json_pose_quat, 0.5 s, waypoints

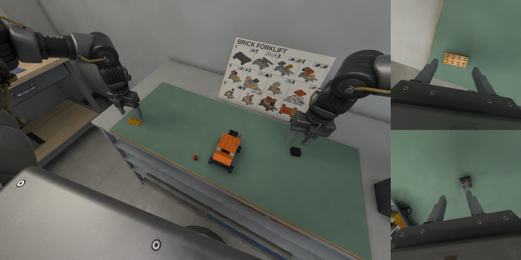R 556 -218 100, 0 0 -100, 6 -100 0, 45. L 495 459 73, 0 0 -100, 2 -100 0, 78. Base. Head 19 52. Camera 122 24 585, 59 20 -78, 33 -94 0
{"right": {"position": [0.556, -0.218, 0.100], "rotation": [0.002, -1.000, -0.029, 0.002], "gripper": 0.045}, "left": {"position": [0.495, 0.459, 0.073], "rotation": [0.001, -1.000, -0.011, 0.000], "gripper": 0.078}, "base": [0.000, 0.000, 0.000], "head": [0.336, 0.902]}

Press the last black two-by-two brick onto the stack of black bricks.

{"right": {"position": [0.564, -0.250, 0.075], "rotation": [0.002, -0.999, -0.034, 0.000]}, "left": {"position": [0.495, 0.460, 0.073], "rotation": [-0.002, -1.000, -0.006, 0.001]}, "base": [0.000, 0.000, 0.001]}
